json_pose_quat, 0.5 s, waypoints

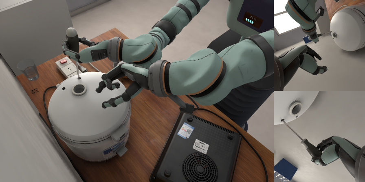R 673 -269 392, 8 -100 -5, 100 8 3, 23, tips 13 21 104, 20 57 105, 5 56 105. L 723 -46 427, 85 -25 -47, 28 96 0, 15, tips 13 -20 104, 13 -59 105, 5 -37 62. Camera 834 185 778, -39 -45 -80, -76 65 1
{"right": {"position": [0.673, -0.269, 0.392], "rotation": [0.512, 0.501, 0.525, -0.459], "gripper": 0.023, "thumb": [0.013, 0.021, 0.104], "index": [0.020, 0.057, 0.105], "middle": [0.005, 0.056, 0.105]}, "left": {"position": [0.723, -0.046, 0.427], "rotation": [0.510, 0.122, 0.848, -0.074], "gripper": 0.015, "thumb": [0.013, -0.020, 0.104], "index": [0.013, -0.059, 0.105], "middle": [0.005, -0.037, 0.062]}}

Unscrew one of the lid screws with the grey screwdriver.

{"right": {"position": [0.679, -0.269, 0.389], "rotation": [0.562, 0.422, 0.589, -0.399], "gripper": 0.008, "thumb": [0.014, 0.039, 0.099], "index": [0.019, 0.048, 0.103], "middle": [0.005, 0.048, 0.103]}, "left": {"position": [0.724, -0.046, 0.427], "index": [0.012, -0.059, 0.105], "middle": [0.005, -0.037, 0.063]}}
